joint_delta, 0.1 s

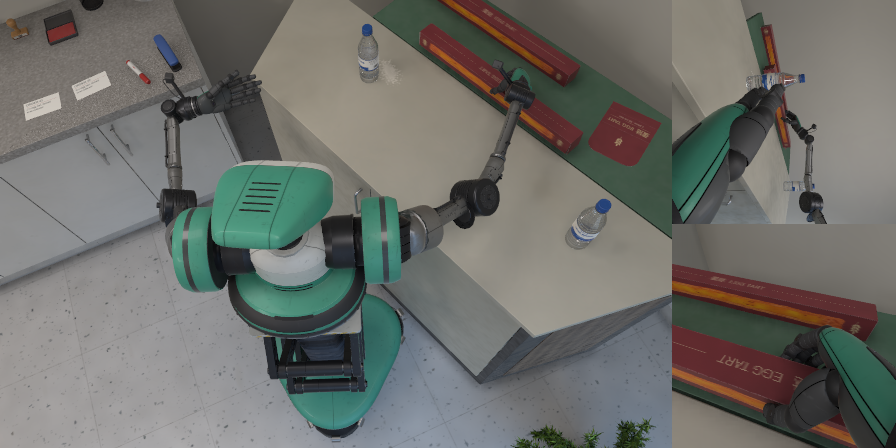R joints 47 51 -13 48 58 -47 31, 633 -600 58, 44 35 -83, 67 -75 4, 50, tips 15 16 125, 21 81 126, 4 81 125, -13 81 121, -27 80 109. L joints 48 26 -14 51 125 -89 34, 562 181 190, -43 -81 40, -76 56 34, 30, tips 55 -104 74, 27 -144 96, 4 -154 102, -17 -145 98, -40 -123 85. Torso joints 314. Base. Camera -446 -189 1413, 42 7 -90, -2 -100 -9

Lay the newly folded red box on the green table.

R519484494462497519477485t500517498i500491499m501496499r500499500l500499500 L500500500500500500500499t500500500i499500500m500500500r500500500l500500500 B500500500
